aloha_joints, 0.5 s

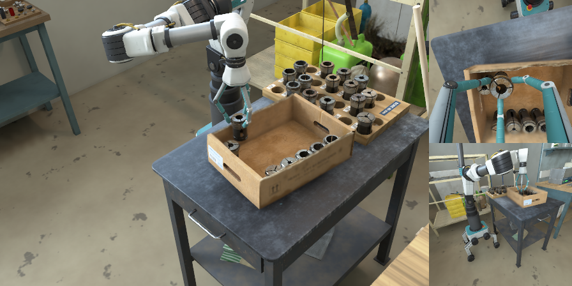R joints 140 77 -117 125 104 -96 0, 482 -389 928, 0 0 -100, 69 73 0, 52, tips 0 -31 198, 29 18 199, -27 16 199. Torso joints 225. Base. Camera 1325 -1201 1771, -60 50 -62, 68 73 -8
[2.452, 1.345, -2.035, 2.182, 1.819, -1.680, 0.000, 0.30, 0.000, -0.031, 0.198, 0.029, 0.018, 0.199, -0.027, 0.016, 0.199, 0.225, 0.000, 0.000, 0.000]

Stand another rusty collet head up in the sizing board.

[2.485, 1.092, -1.940, 2.127, 2.003, -1.662, -0.144, 0.21, 0.000, -0.015, 0.194, 0.004, 0.002, 0.191, -0.005, 0.003, 0.191, 0.224, 0.000, 0.000, 0.000]
